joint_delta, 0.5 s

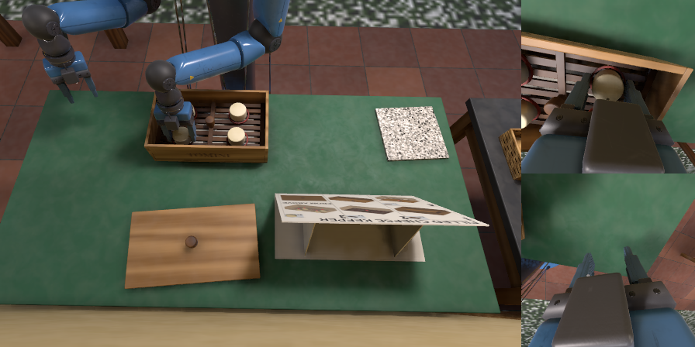R joints 15 -9 127 0 -108 -60, 384 -301 133, 17 -5 -98, 69 -71 15, 56. L joints -37 1 104 -8 -99 51, 403 7 65, 16 4 -99, 25 -97 0, 63. Torso joints 738. Base. Camera 779 359 847, -38 -10 -92, -27 96 1

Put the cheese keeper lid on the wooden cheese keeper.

L502508540496456490505 B500500500
